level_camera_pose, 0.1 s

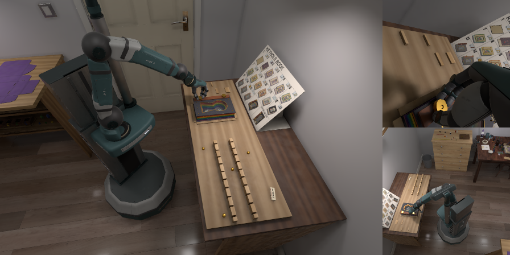R 38 725 822, 7 99 -10, 83 0 55, 16, tips 14 30 124, 24 60 125, 6 61 124. Base. Camera 811, -1 77 63, 100 2 0
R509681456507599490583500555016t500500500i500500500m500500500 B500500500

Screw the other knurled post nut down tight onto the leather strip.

R510682456503600495587500549001t504522493i498491497m500492496
